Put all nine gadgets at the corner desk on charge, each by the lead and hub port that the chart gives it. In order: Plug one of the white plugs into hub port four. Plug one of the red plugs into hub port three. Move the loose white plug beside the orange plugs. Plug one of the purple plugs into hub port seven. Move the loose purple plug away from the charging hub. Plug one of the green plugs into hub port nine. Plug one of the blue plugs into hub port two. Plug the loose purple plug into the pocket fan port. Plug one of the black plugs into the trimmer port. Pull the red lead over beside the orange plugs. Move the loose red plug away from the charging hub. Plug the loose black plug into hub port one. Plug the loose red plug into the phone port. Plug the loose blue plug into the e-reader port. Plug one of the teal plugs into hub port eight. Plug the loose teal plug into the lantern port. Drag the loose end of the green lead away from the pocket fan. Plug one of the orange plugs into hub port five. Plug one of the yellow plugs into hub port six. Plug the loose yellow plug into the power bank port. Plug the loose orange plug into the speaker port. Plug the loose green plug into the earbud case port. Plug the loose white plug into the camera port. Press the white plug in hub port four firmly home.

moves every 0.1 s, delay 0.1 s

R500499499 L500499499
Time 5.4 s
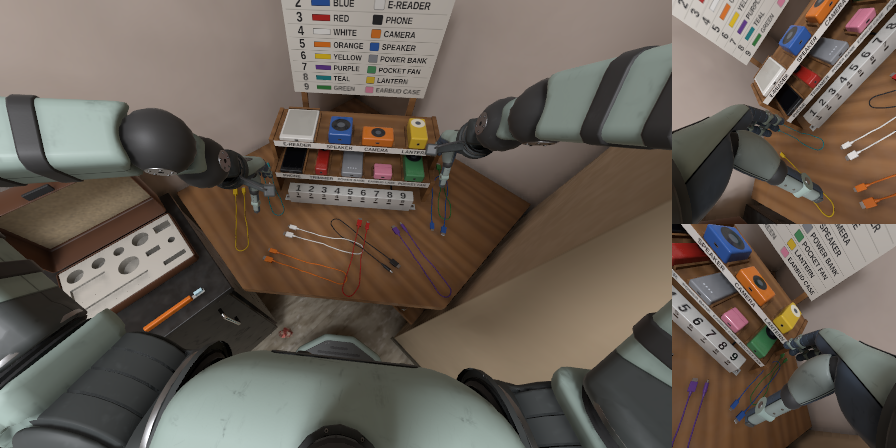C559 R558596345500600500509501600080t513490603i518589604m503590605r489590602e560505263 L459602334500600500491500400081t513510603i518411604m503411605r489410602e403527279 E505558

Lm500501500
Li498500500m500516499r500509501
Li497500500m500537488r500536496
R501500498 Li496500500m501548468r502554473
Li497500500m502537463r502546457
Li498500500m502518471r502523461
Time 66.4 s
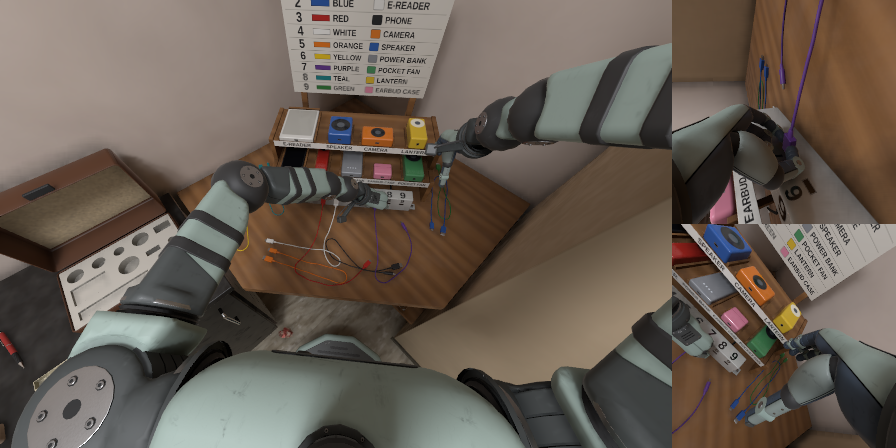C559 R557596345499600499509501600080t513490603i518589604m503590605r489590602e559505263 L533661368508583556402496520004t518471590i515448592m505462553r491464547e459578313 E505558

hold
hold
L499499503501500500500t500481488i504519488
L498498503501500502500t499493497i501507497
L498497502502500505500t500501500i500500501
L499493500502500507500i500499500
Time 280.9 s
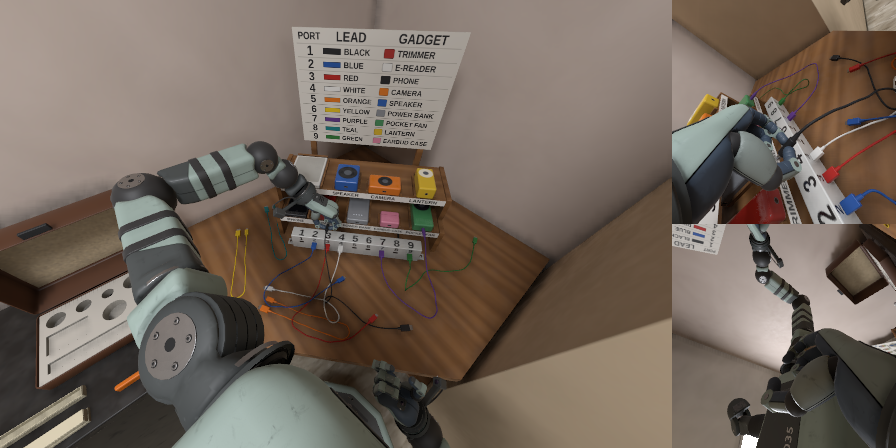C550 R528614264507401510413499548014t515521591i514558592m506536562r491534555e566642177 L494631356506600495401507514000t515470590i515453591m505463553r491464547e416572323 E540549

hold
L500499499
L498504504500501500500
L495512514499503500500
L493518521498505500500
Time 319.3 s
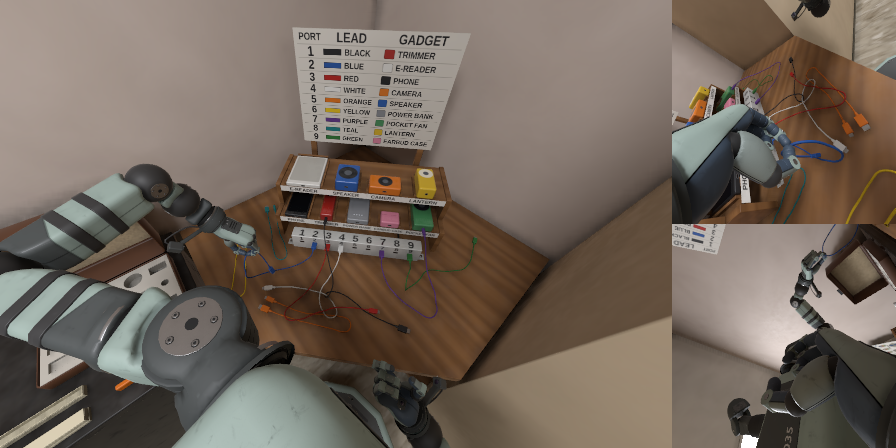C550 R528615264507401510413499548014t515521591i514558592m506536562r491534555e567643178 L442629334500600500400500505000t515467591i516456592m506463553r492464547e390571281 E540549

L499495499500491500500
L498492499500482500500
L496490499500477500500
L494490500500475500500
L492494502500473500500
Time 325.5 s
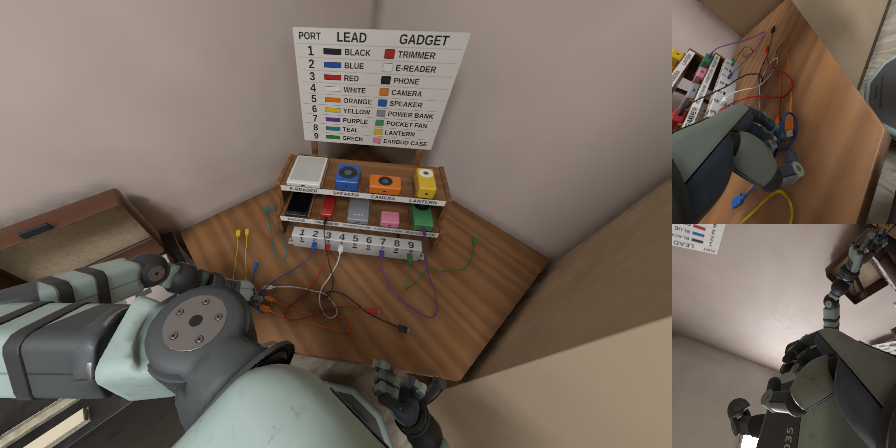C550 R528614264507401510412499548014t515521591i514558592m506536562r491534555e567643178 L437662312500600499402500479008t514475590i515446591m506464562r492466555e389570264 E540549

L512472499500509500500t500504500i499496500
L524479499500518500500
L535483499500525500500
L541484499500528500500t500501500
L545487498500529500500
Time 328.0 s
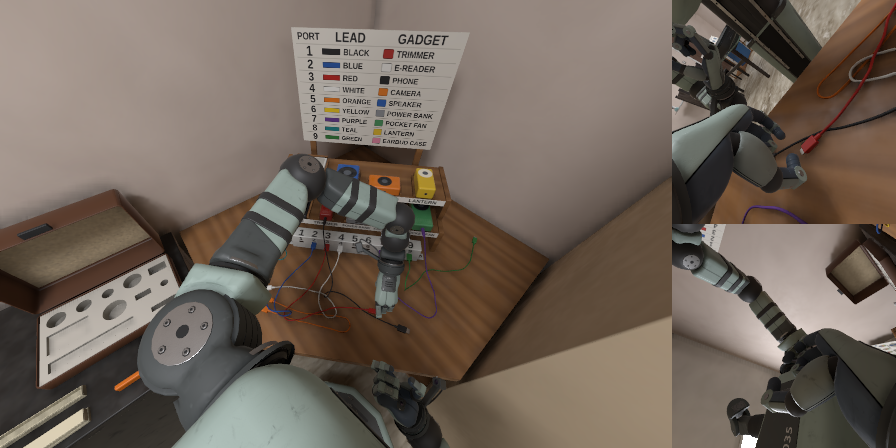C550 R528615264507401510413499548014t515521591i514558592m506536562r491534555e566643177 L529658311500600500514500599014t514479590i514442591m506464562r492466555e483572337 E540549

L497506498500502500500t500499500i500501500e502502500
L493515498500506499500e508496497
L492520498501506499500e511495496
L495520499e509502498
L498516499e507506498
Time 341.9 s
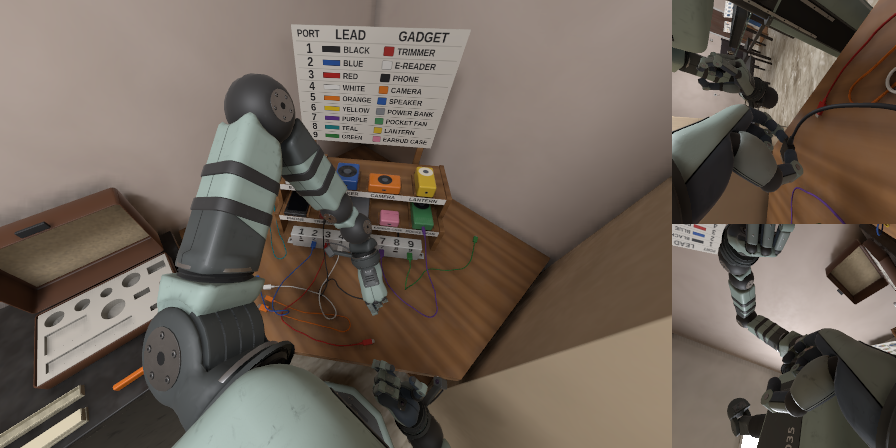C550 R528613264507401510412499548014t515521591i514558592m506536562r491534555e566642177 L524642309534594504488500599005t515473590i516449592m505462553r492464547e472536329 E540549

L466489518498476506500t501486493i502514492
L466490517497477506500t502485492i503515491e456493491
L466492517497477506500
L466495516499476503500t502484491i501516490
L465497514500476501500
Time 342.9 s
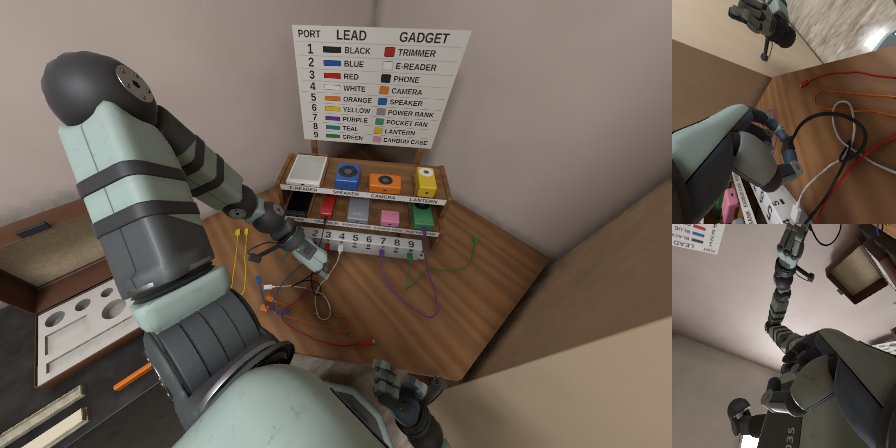C550 R528613264507401510412499548014t515521591i514558592m506536562r491534555e566642177 L486637327514597522416500554005t514473590i517449592m505462553r492464547e435528317 E540549

L470511521505477499500t501493497e501507507
L475519530507480499500e503518518
L483524537509483498500i500508496e499529522
L496525532511490498500t502491497
L506520523511495498500t502490496i501510495
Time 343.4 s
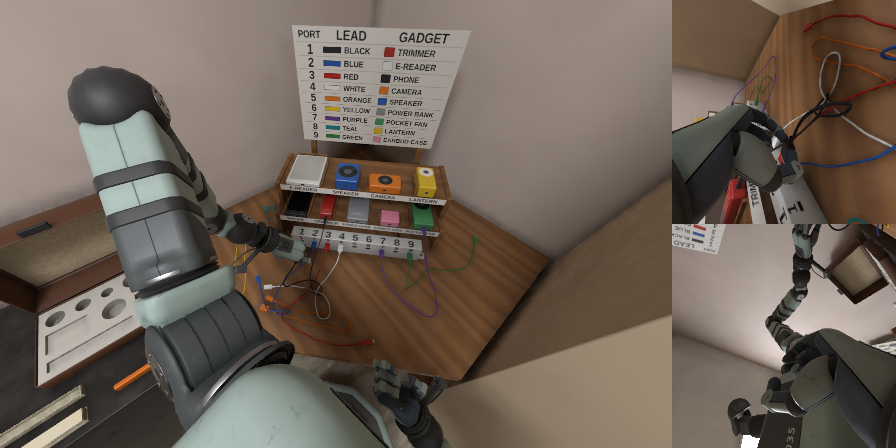C550 R528613264507401510412499548014t515521591i514558592m506536562r491534555e566643177 L472645342506593536402500518005t515474591i516449592m505462552r492464547e435534322 E540549

L506511511t502488495i502511494
L503503502t501489495i502510494
Lt500492496i501508496
hold
L500499499501500500500
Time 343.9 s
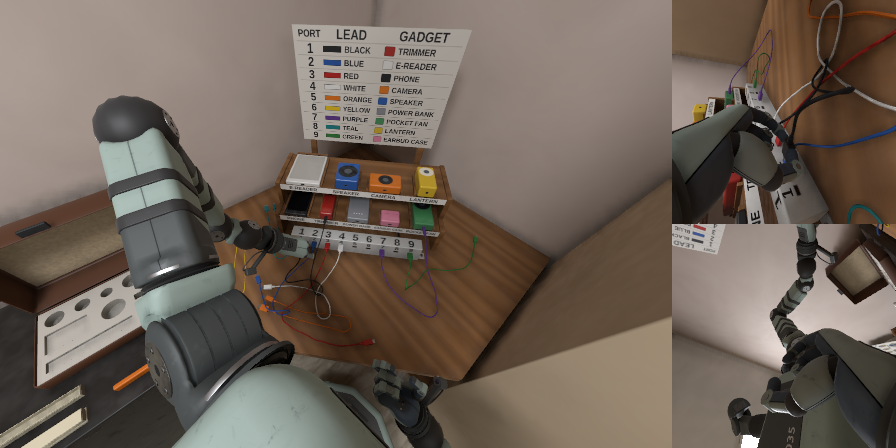C550 R528613264507401510413499548014t515521591i514558592m506536562r491534555e566642177 L473651348506589545401500514005t515473591i516449592m505462552r492464547e432542325 E540549

hold
hold
hold
hold
L496506507503502500500
L492513516505504500500
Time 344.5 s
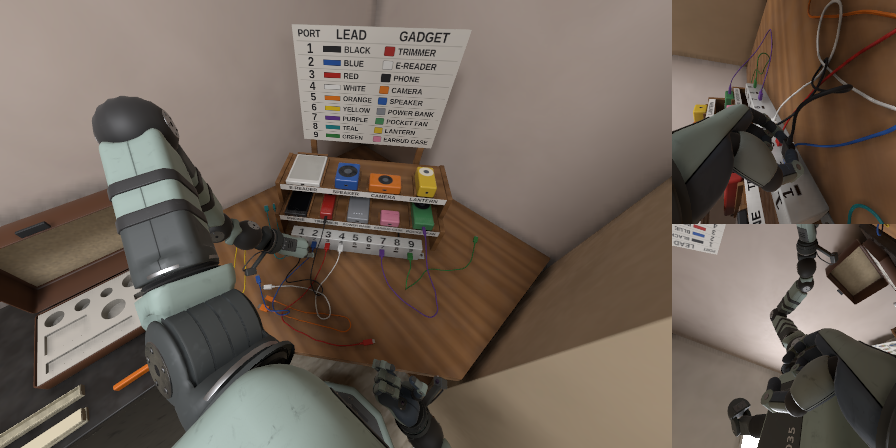C550 R528613264507401510413499548014t515521591i514558592m506536562r491534555e566642177 L473651348506589545401500514005t515474591i515449592m505462552r492464547e431542325 E540549

L490516521506505500500
L491514520506504500500
L495509514505503500500
L500502508
L501499504
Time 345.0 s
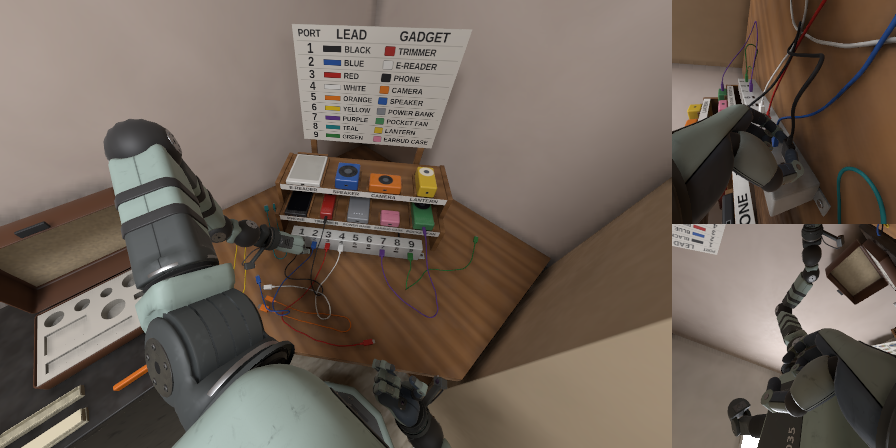C550 R528613264507401510413499548014t515521591i514558592m506536562r491534555e566642177 L469658358510584553402498521005t515474591i515449592m505462552r492464547e428551327 E540549

hold
hold
hold
L500499498
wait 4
L500499501t500491496i502509495m500500501
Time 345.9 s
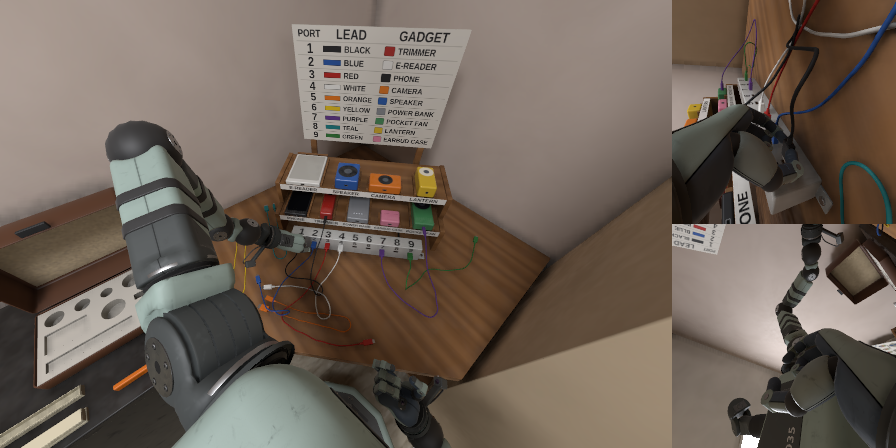C550 R528613264507401510413499548014t515521591i514558592m506536562r491534555e566642177 L470658359510584553402498521005t515474591i515449592m505462552r492464547e427551327 E540549

L499498503500500499500t500488494i502512493
L500499502
L500499502t501487494
L501499501
L502499501
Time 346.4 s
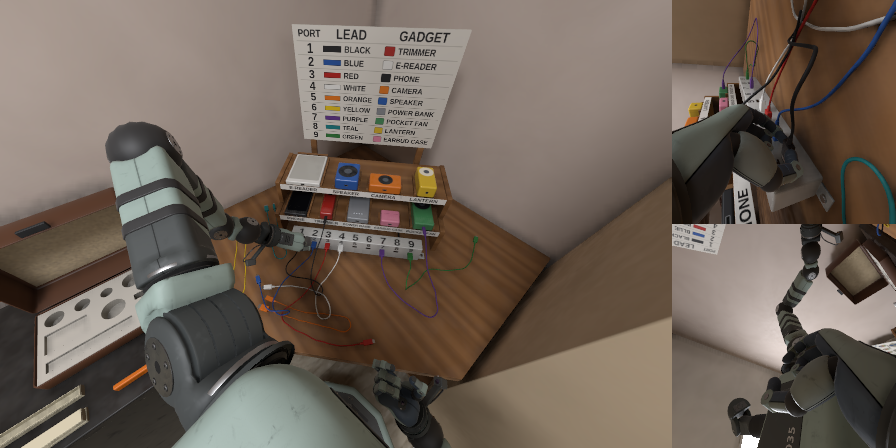C550 R528613264507401510413499548014t515521591i514558592m506536562r491534555e566642177 L470657361511584553402499521005t515474591i515449592m505462553r492464547e427551327 E540549

L502499502501501500500
L500500502
L500499502501501500500t501486493i503514492
Lt501484491i503516490
Lt501481490i504518488
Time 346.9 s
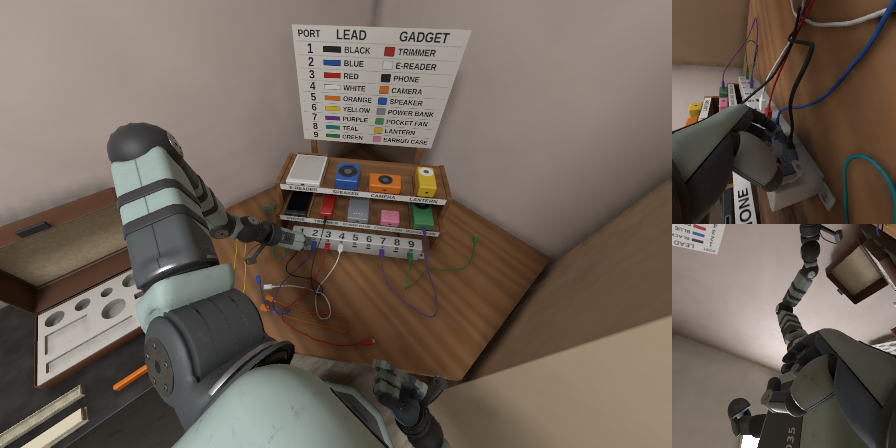C550 R528613264507401510413499548014t515521591i514558592m506536562r491534555e566642177 L470658362511584553402499522005t515473591i515449592m505462553r492464547e427552328 E540549

Lt502479488i505520486
Lt502477486i504521484
Lt503475483i505523481
L500499502500498499500
L501500503501497499500
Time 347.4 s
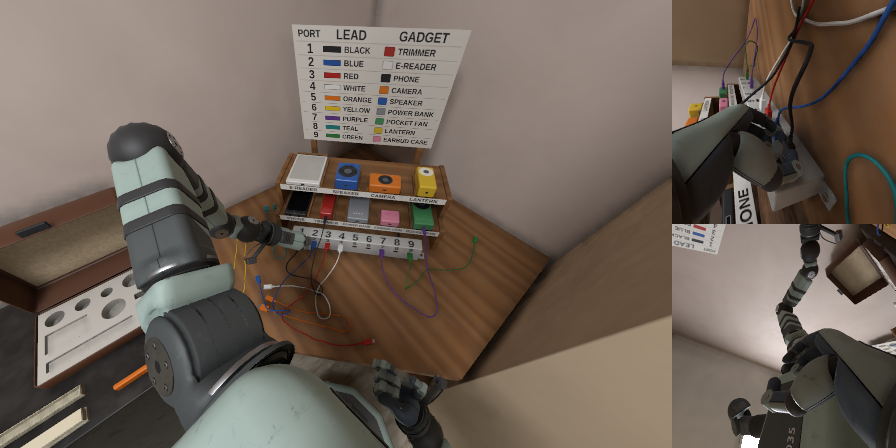C550 R528613264507401510413499548014t515521591i514558592m506536562r491534555e566643177 L470657362511584553403499522005t515473591i515449592m505462553r492464547e427552328 E540549

L501500505501496499500i505523482
L501500507501497499500
L501499510501499499500
L501499512501501499500
L501500511
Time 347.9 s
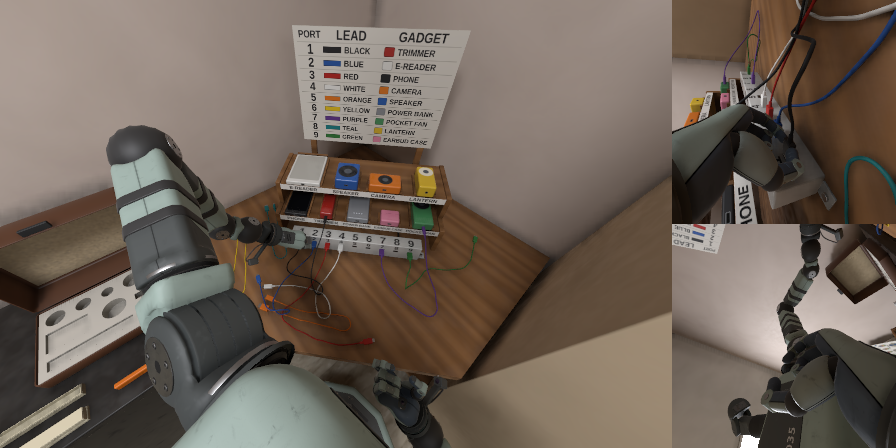C550 R528613265507401510413499548014t515521591i514558592m506536562r491534555e566643178 L470657363511583554402501518005t517473591i516449592m505462553r492464547e426553328 E540549

L501500510501501500500
hold
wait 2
L501500506
L500500505t500481489i504519487
L500499505t499493497i501507497
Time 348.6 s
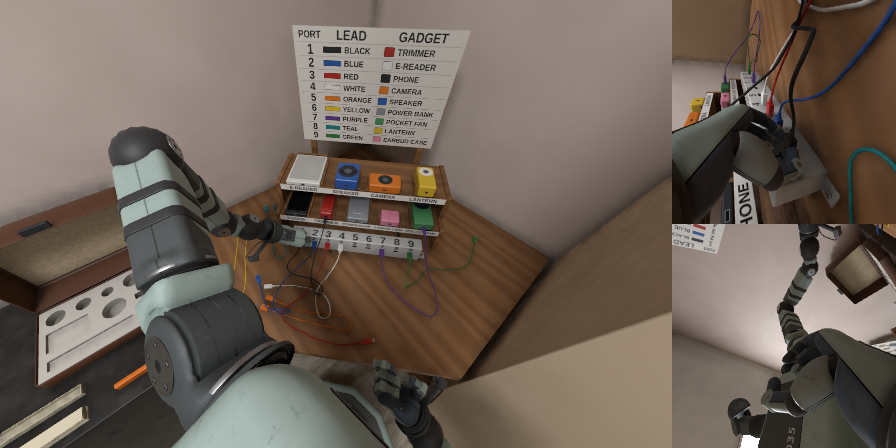C550 R528613265507401510413499548014t515521591i514558592m506536562r491534555e566643178 L471657365512583554402501520005t517473591i516449592m505462553r492464547e427553328 E540549

L500498505t500501500i500500501
Li500499500
Lt500502500i500499500
Li500499499
L500499497499500501500t500503500i500497500
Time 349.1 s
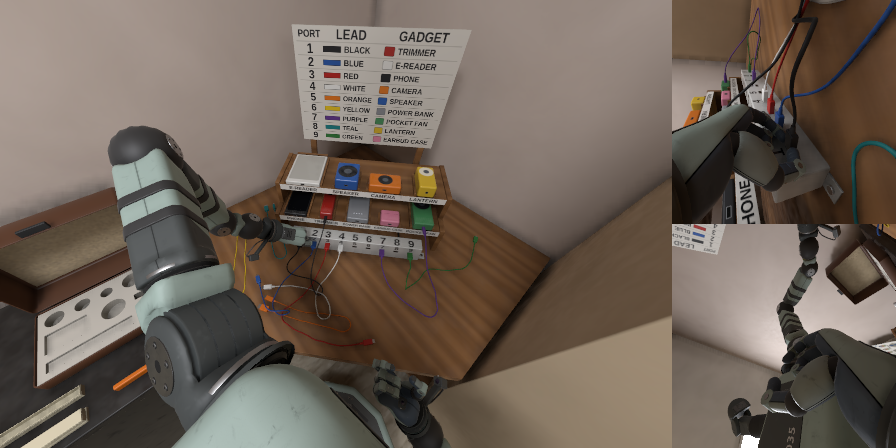C550 R528613264507401510413499548014t515521591i514558592m506536562r491534555e566642177 L471657366512583555402501520007t518474591i515448592m505462553r492464547e427553327 E540549

L498499491497502502500t498504500i499495499m500501503r500501502
L497500485495504502500m500500505r500501504
L497501484494504501500t497502500i499498500m500500505r500501505
L498502487495503501500t498500500m500500505r500501505
L498502492497501501500m500501504r500501504
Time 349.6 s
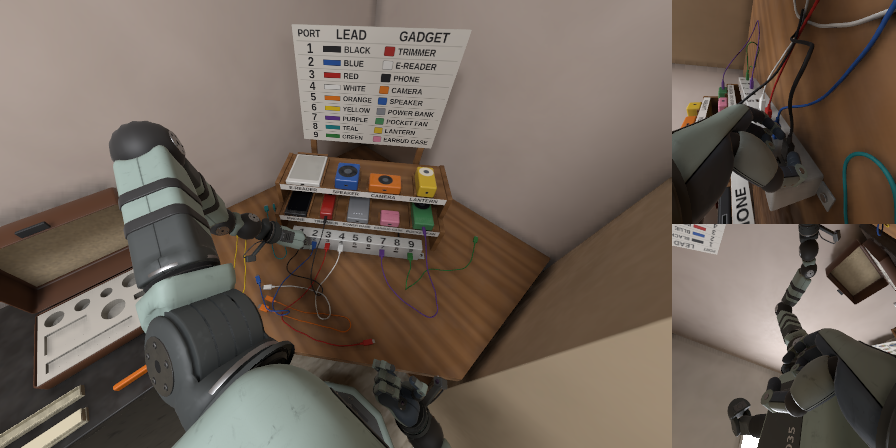C550 R528613264507401510413499548014t515521591i514558592m506536562r491534555e566642177 L470658361512587549403500524013t516478590i514443591m505463557r492465550e428551328 E540549

Lm500501504r500501504
hold
hold
hold
L501499499
hold
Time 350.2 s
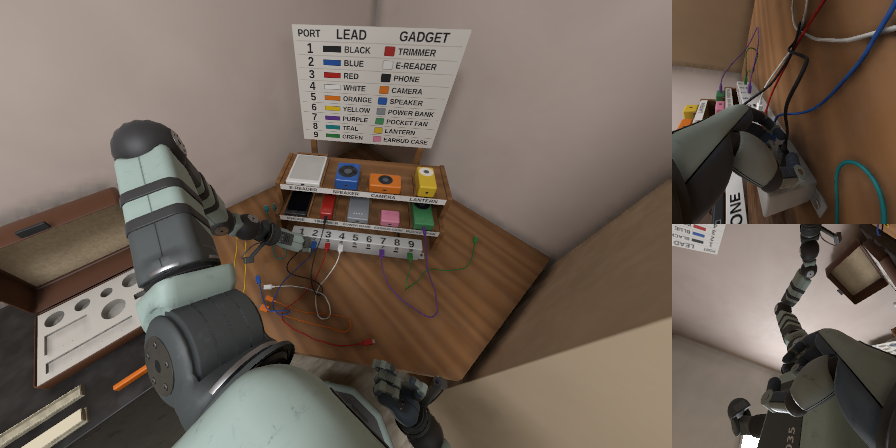C550 R528613264507401510413499548014t515521591i514558592m506536562r491534555e566642177 L469659359512588546403500525012t514478591i514443592m505464562r492466555e429551328 E540549

L501499499
hold
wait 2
L499498498499501500500t500497500i500504500
L499497498t500495500i501505500
L499497499i501505500
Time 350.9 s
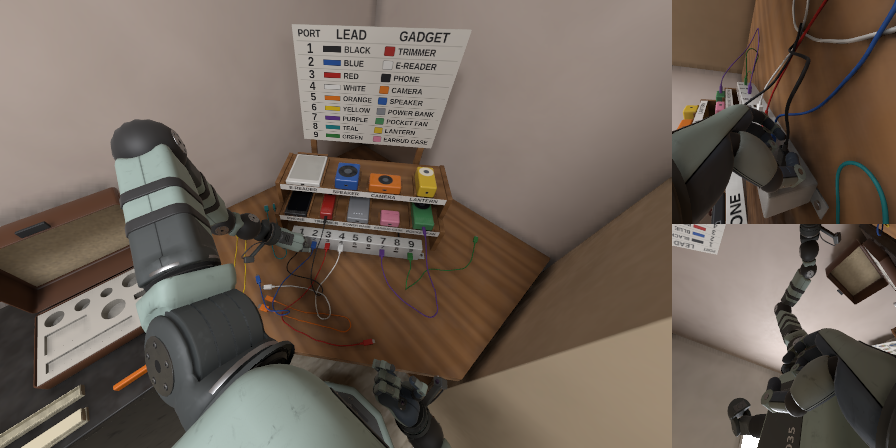C550 R528613264507401510413499548014t515521591i514558592m506536562r491534555e566642177 L469658359512588545403500526010t514477591i514445592m505464562r492466556e429551328 E540549

Li501505500
Li500505500
Lt500499500i500505500
Lt500498500i500506500
Lt500498500i500501500
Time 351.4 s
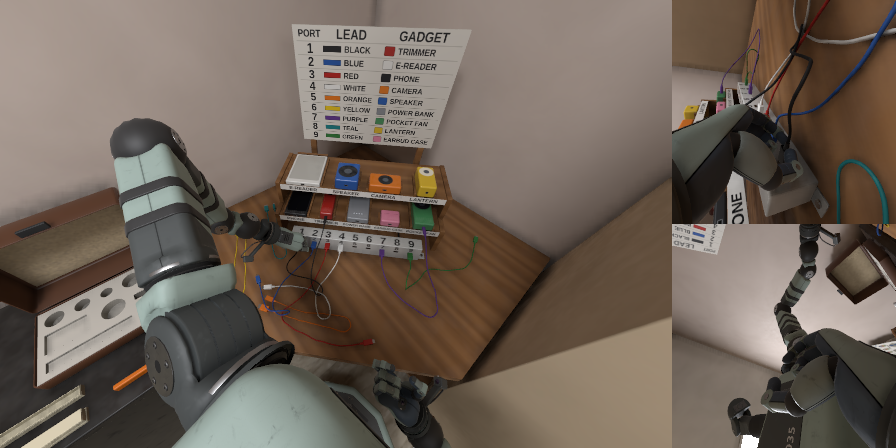C550 R528613264507401510413499548014t515521591i514558592m506536562r491534555e566642177 L469658359512588545403500526003t514473591i515451592m505464562r492466556e429550328 E540549

Lt500501500i500501499
Lt500495497i501506496m500500499r500500499
Lt501490495i502511494m500500497r500500497
Lt502487493i503514492
L501500501m500500497
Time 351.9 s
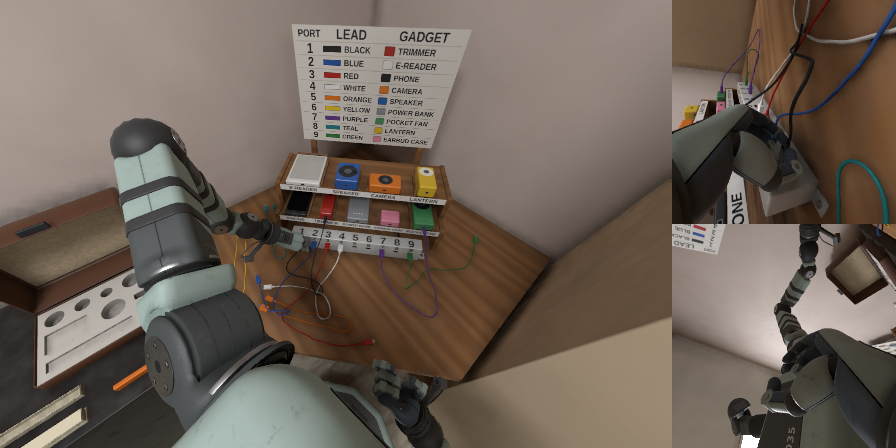C550 R528613264507401510413499548014t515521591i514558592m506536562r491534555e566642177 L469658359512588545403500526002t514472591i515453592m505464561r492466554e429550328 E540549

L502501503t502486493m500500497r500500498
L502501507t502487493i503512492r500500498
L502501510t501486493i503513492m500500497r500500498
L503500514r500500498
L503500517m500500497r500500498
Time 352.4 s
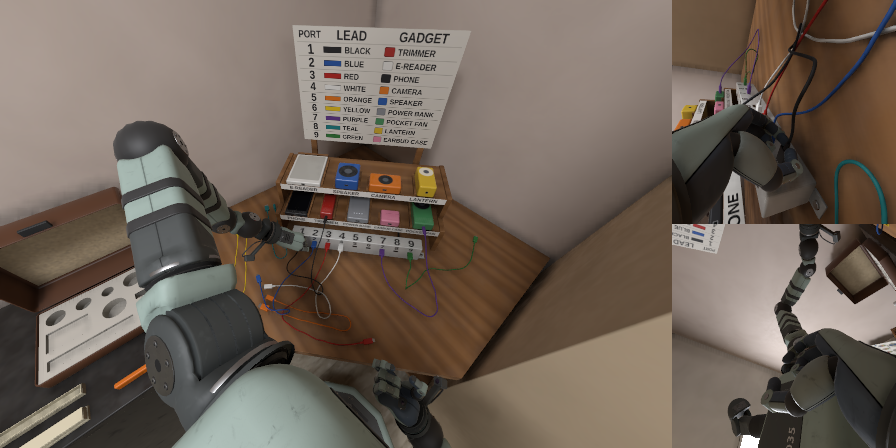C550 R528613265507401510413499548014t515521591i514558592m506536562r491534555e566643178 L470659361512589544403500526002t515472591i515454592m505464556r492466551e429552329 E540549

L503500516r500500498
L502500515
L501500515m500499498r500499498
hold
hold
L500500509e496501498
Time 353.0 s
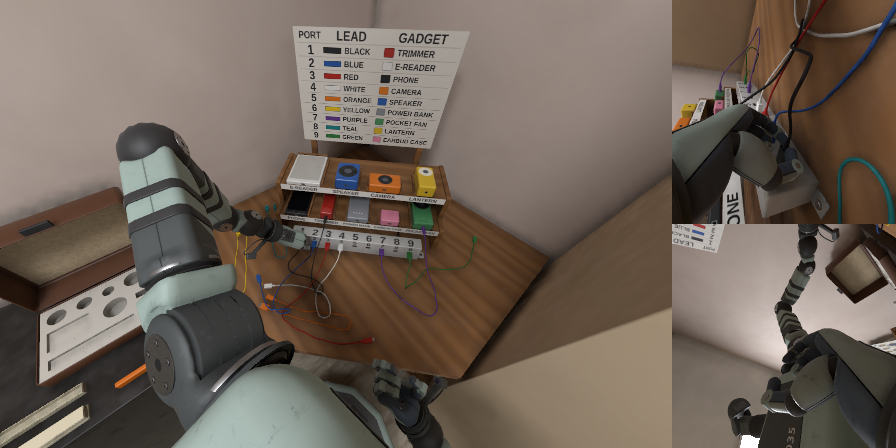C550 R528613265507401509413498548014t515521591i514558592m506536562r491534555e566643179 L470659362512589544403500526002t515472591i516453591m505463553r492465548e429553331 E540549

L500500503r500499500
L499500502502500502500t500490495i502508495m500500502r500500501
L500499502502500505500t500494498i501502498m500501506r500501505
L500494500502500507500t499502500i499494500m500500507
L500487496502500507500t498507500i498489500m500499506r500501505
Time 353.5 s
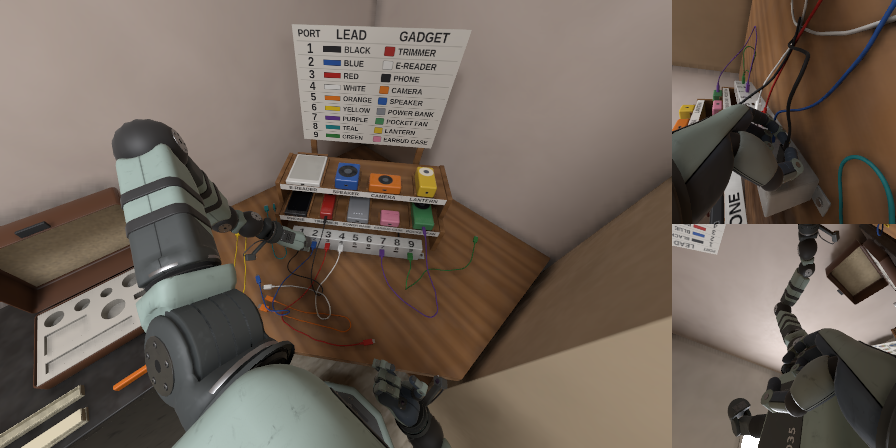C550 R528613264507401510413499548014t515521591i514558592m506536562r491534555e566642177 L470659361509588546403497526002t516472591i517453591m505463555r492465549e430550328 E540549

L500476490501500502500t498509500i498487500m500500505r500500504
L500468483499501498500t499507500i498491500r500500503
L501462480498506497500t500502500i499497500r500500502
L504462479497513499500i500501500e518468487
L513471470496520500500t500499500e528473493
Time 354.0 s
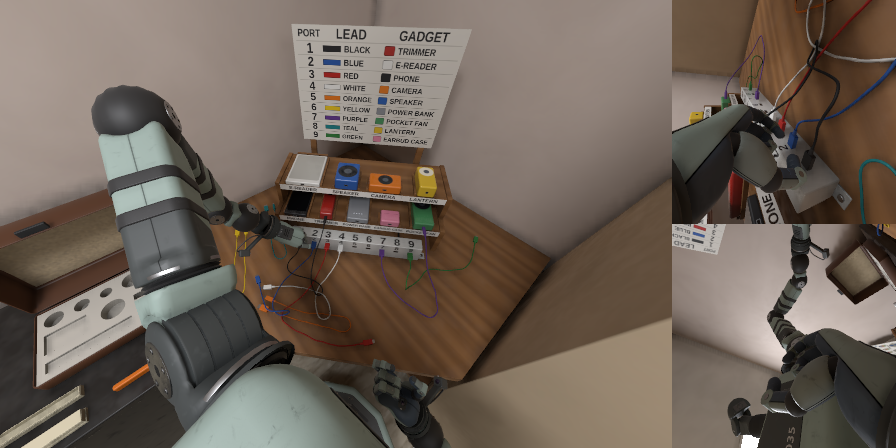C550 R528613264507401510413499548014t515521591i514558592m506536562r491534555e566642177 L470646355508589546405494529016t514480591i514440591m505463562r492466555e435536323 E540549

L523483459495523501500e531481497
L530495453494523501500e531490501
L533503452495523502500e531497505
L535507453496523502500
L537508453496523502500
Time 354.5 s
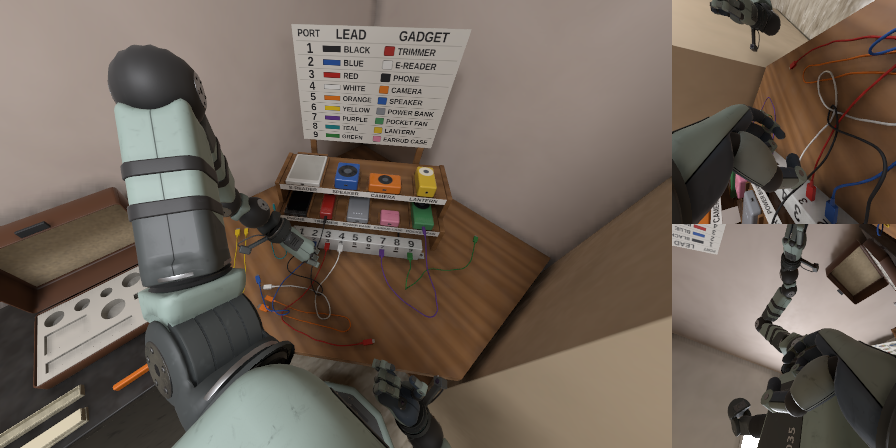C550 R528613264507401510413499548014t515521591i514558592m506536562r491534555e566642177 L482639335522592532423496564014t514479591i514442591m505463562r492466555e450528322 E540549

L538508455496522503500
L539508456496522504500
L539509456496522504500
L540511457497523504500
L538517459497522504500
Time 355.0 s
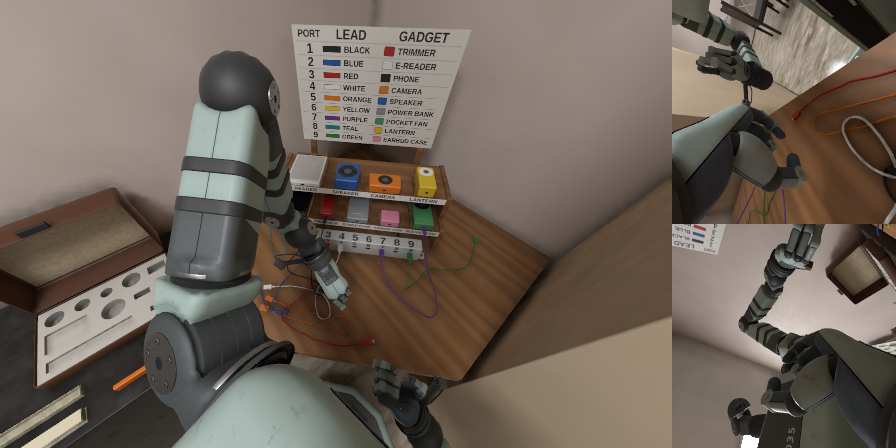C550 R528613264507401510413499548014t515521591i514558592m506536562r491534555e566642177 L504644311526596515455498589014t514479591i514442591m505463562r492466555e474530324 E540549

L536522462497520503500
L530523470498513502500
L522520478
L511511488
L503503495
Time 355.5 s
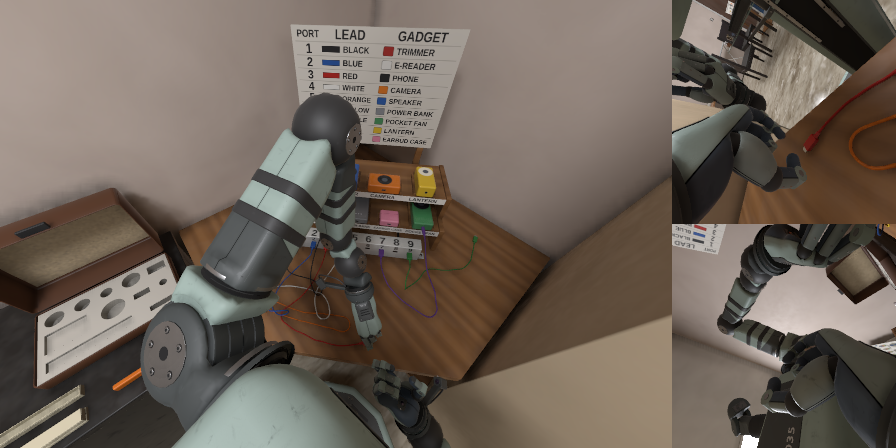C550 R528613264507401510413498548014t515521591i514558592m506536562r491534555e565642177 L521655293523597504482501598014t514479591i514442591m505463562r492466555e497541322 E540549

hold
hold
hold
hold
L499500501
L499500501501501500500
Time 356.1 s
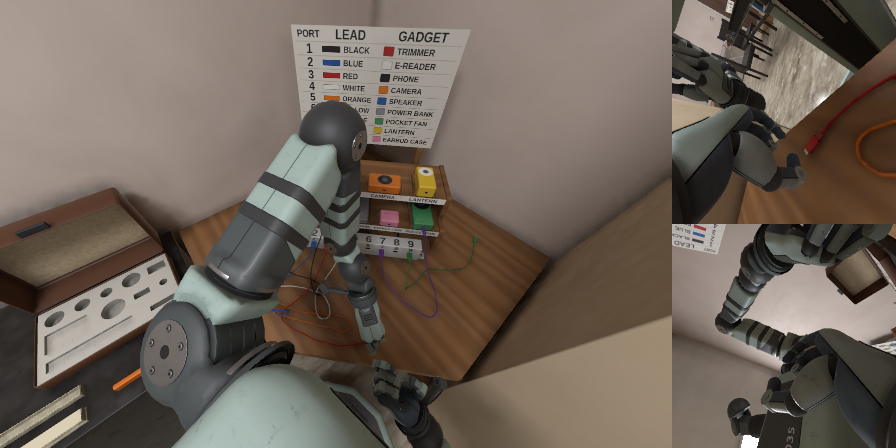C550 R528613264507401510413499548014t515521591i514558592m506536562r491534555e566642177 L522656291524597504482501598014t514479591i514442591m505463562r492466555e499542322 E540549

hold
L499499500500500500500
hold
hold
L496510497500503500500
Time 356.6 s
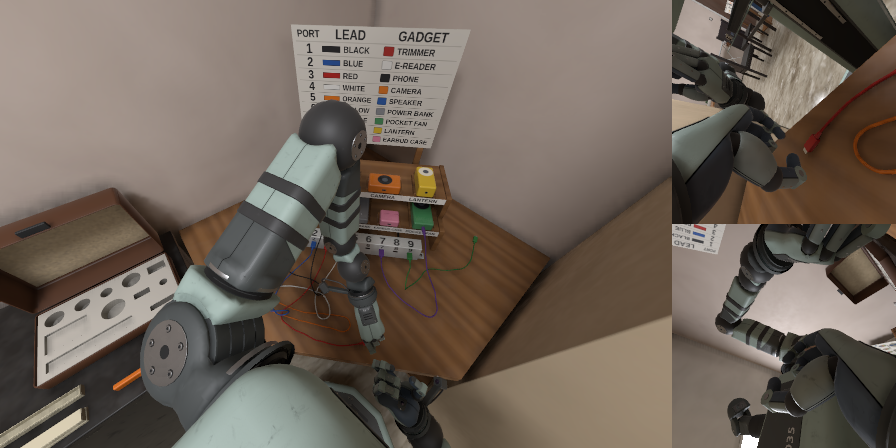C550 R528613264507401510413499548014t515521591i514558592m506536562r491534555e566642177 L522656292524597504482500598014t514479591i514442591m505463562r492466555e498542322 E540549

L494520495500505500500
L495522496500504500500
L498518499
L499514499
L499509499i500501500
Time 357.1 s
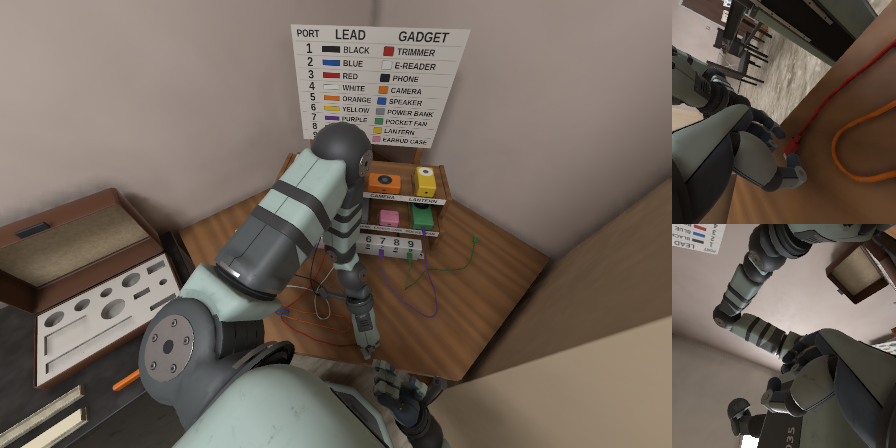C550 R528613264507401510413499548014t515521591i514558592m506536562r491534555e566642177 L520665291524597503487500599014t514479591i514442591m505463562r492466555e501550324 E540549

L499504499t500496500i500504501
hold
Lt500496500i500505500
Li500505500
Lt500498500i501505500
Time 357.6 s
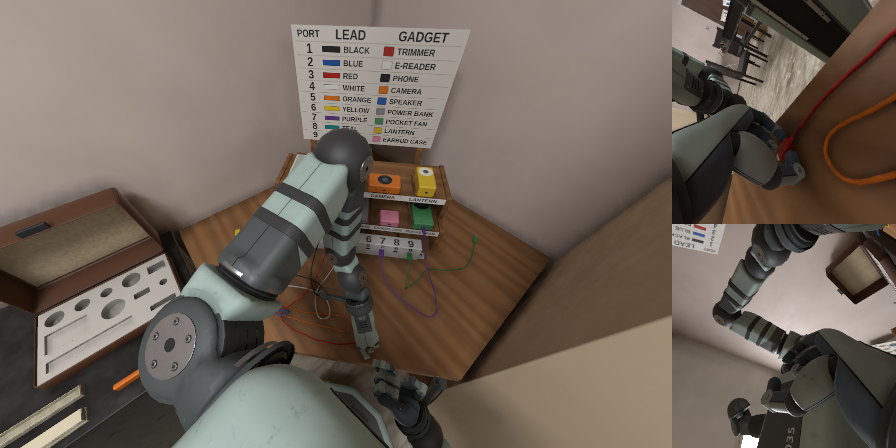C550 R528613264507401510413499548014t515521591i514558592m506536562r491534555e566642177 L520667291524597503487500599008t514475591i515446592m505463562r492466555e502553325 E540549

Lt500498500i501505500
Lt500498500i501505500
Lt500502499i500501499
Lt500499498i500502498m500500499r500500499
Lt500497498i500503498m500500497r500500497
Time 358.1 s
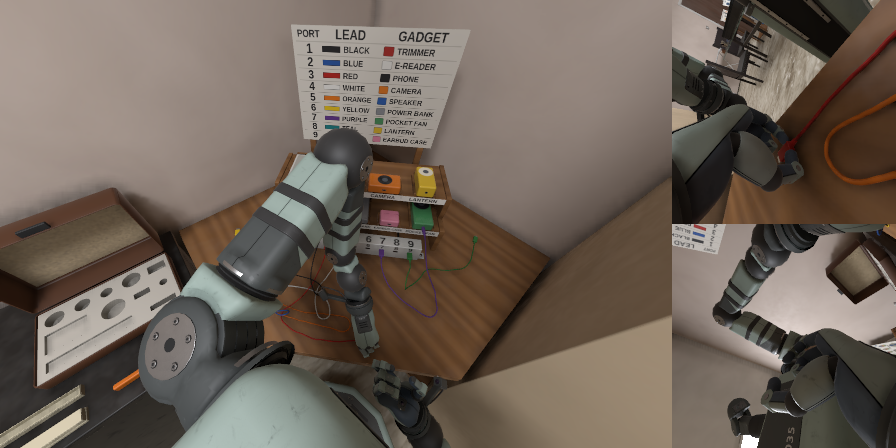C550 R528613264507401510413499548014t515521591i514558592m506536562r491534555e566642177 L520667291524597503487500599005t514475591i515451592m505463562r492466555e502552325 E540549

hold
Lt501497499i501504499m500500497
Lt501496499m500500497r500500498
Li501504498r500500498
Lm500500497r500500498
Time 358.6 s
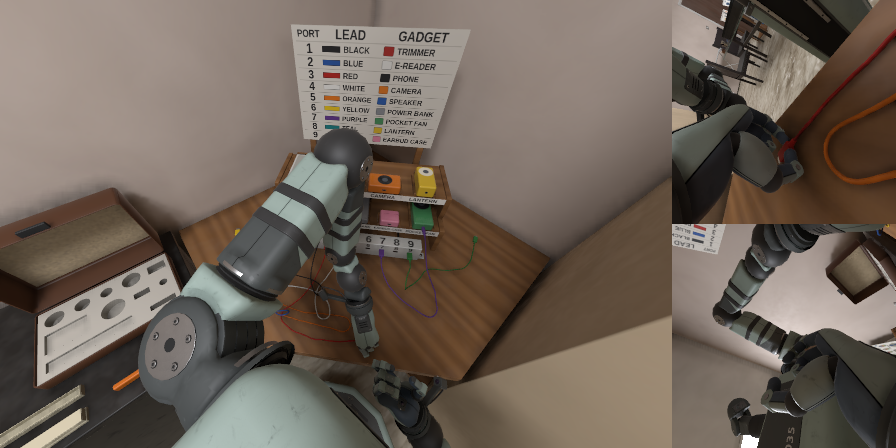C550 R528613264507401510413499548014t515521591i514558592m506536562r491534555e566642177 L520667291524597503487500599004t515473590i516452592m505463558r492466552e502552325 E540549

Li500505498r500500498
hold
L500498500m500499498r500499498
L500497500t500498499i500502499m500500499r500499500
L499498499t500500499i500500499m500500501r500500501
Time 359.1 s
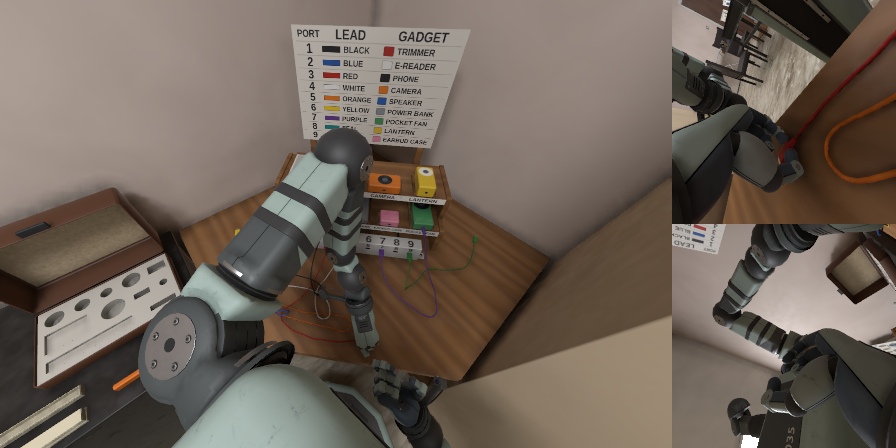C550 R528613264507401510413499548014t515521591i514558592m506536562r491534555e566642177 L520666291524597503487500599004t515473590i515452592m506463555r492466549e502552325 E540549

Lt500501500i500499500
Li500499500
Lt500501500i500499500
Lt500502500i500498500
Lt500506500i500494499
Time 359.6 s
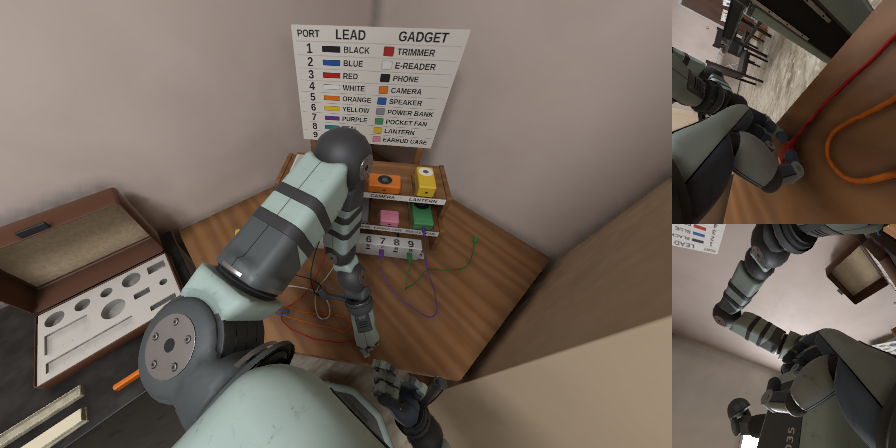C550 R528613264507401510413499548014t515521591i514558592m506536562r491534555e566642177 L520666291524597503487500599006t515475590i515450592m506463556r492466550e502552325 E540549

Lt499506501i499492500m500500503r500500503
Lt499503501i499494500m500500504r500500504
Li499497500m500500505r500500504
Lt500499500
hold
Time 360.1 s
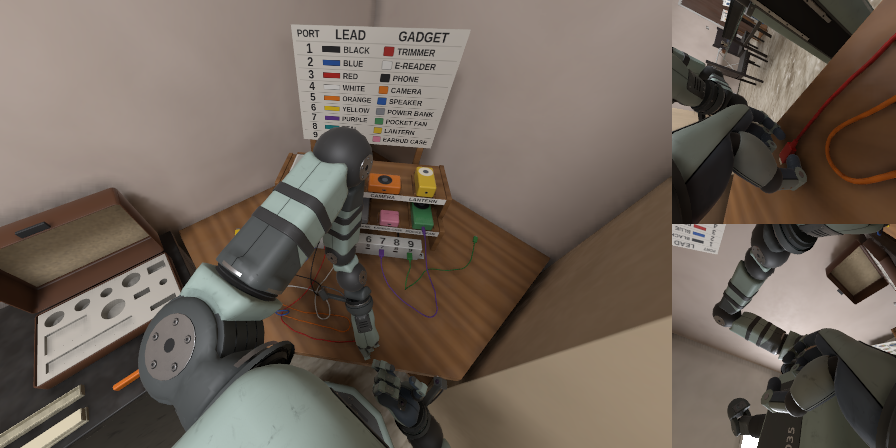C550 R528613264507401510413499548014t515521591i514558592m506536562r491534555e566642177 L520666291524597503487500599015t514480591i514442592m505463561r492466554e502552325 E540549

L500495499m500500501r500500501
L500487499
L501479499
L505474500
L506477500
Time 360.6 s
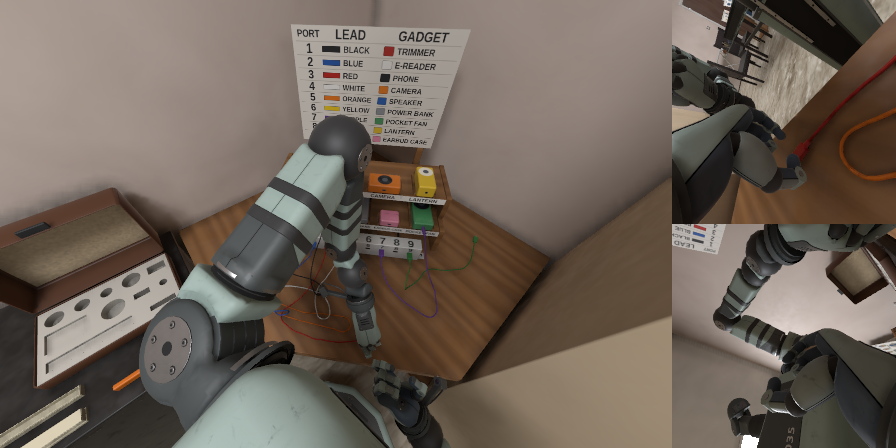C550 R528613264507401510413499548014t515521591i514558592m506536562r491534555e566642177 L521660291524597503487500599014t514479591i514442592m505463562r492466555e501547323 E540549

L503488500
hold
hold
L497512502500504500500
L494523504501507500500
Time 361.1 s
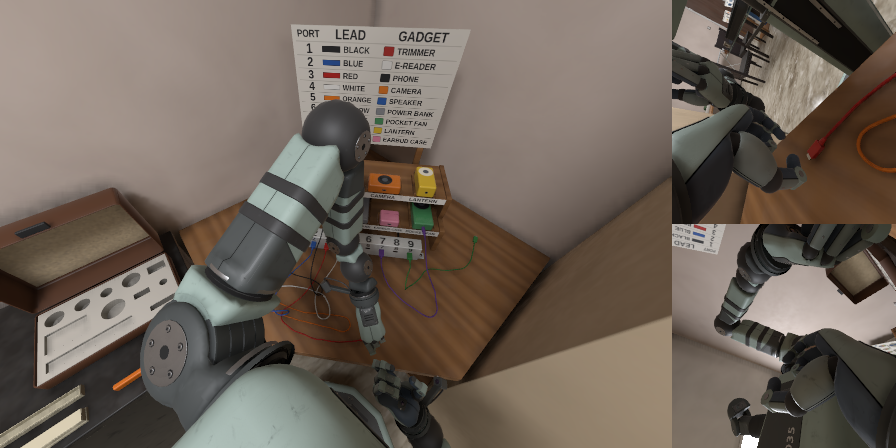C550 R528613264507401510413499548014t515521591i514558592m506536562r491534555e566642177 L522656291524597503488500599014t514479591i514442592m505463562r492466555e500541321 E540549

L495525504
L498520502500502499500
L499514500
L499509499t500498500i500502500
Lt501495500i501505500
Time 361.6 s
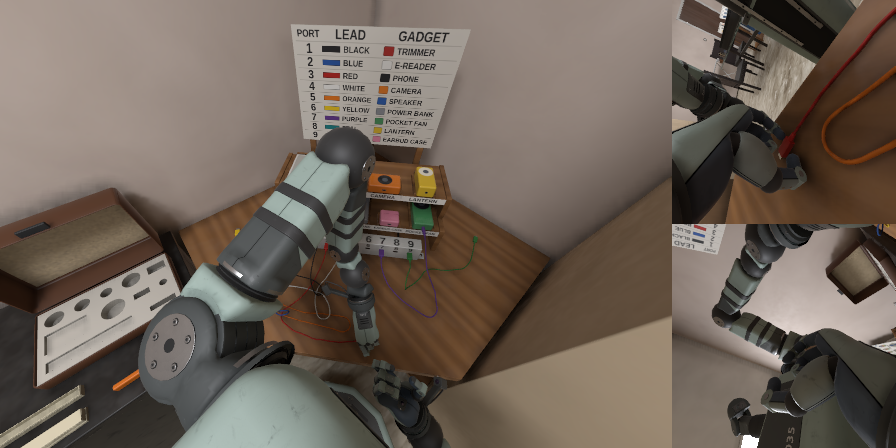C550 R528613264507401510413499548014t515521591i514558592m506536562r491534555e566642177 L521667292525597501494500600014t514479591i514442592m505463562r492466555e503552324 E540549

hold
L499501500i501505500
Lt500498500i500505500
L499501500t500498500
Lt500498500i500504501
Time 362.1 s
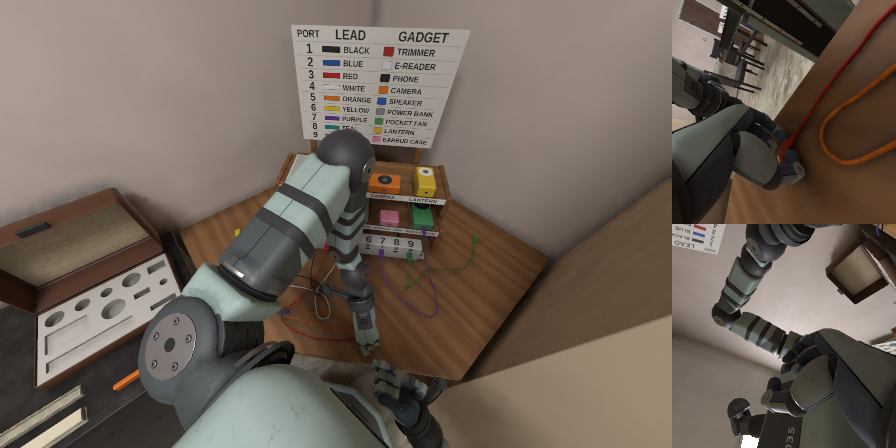C550 R528613264507401510413499548014t515521591i514558592m506536562r491534555e566642177 L521667292525597501494500600006t515474590i515449591m506463562r492466555e503553324 E540549

Lt500497500i500504501
Lt500501500i500501500
Lt500499499i500502499m500500499r500500499
Lt500498498m500500497r500500497
Lt501496499i501504499
Lm500500497
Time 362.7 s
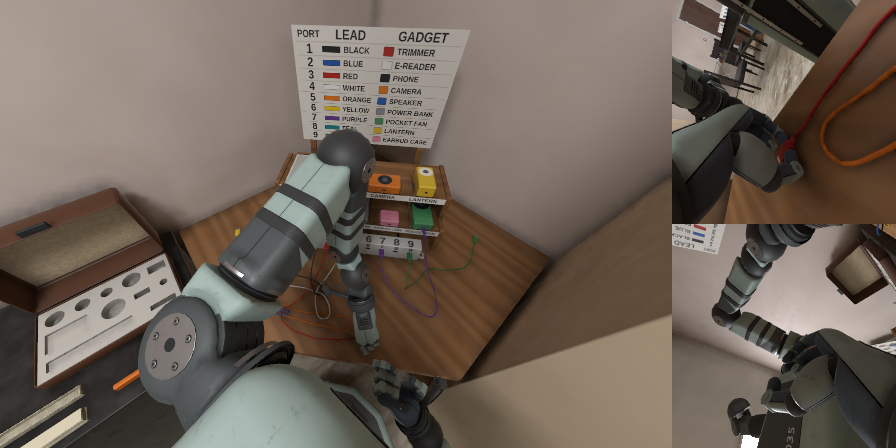C550 R528613264507401510413499548014t515521591i514558592m506536562r491534555e566642177 L521667292525597501494500600004t514474590i515451591m506463561r492466554e503553324 E540549

Lm500500497r500500498
Lr500500498
L499500500t500495498i500505498m500500497r500500498
L499495500t501490495i502510495r500499498
L499488500t502484492i503514492m500500498
